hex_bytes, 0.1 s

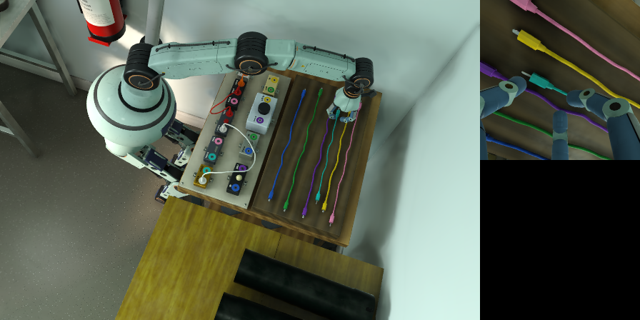R 462 1327 820, 0 100 0, -29 0 -96, 41, tips 0 -51 146, 15 9 146, -15 9 147. Base. Camera 2196, 7 90 43, 100 -8 0

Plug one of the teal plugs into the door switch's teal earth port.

8017FC7FD800800800B51800800800800800800800800800800800800
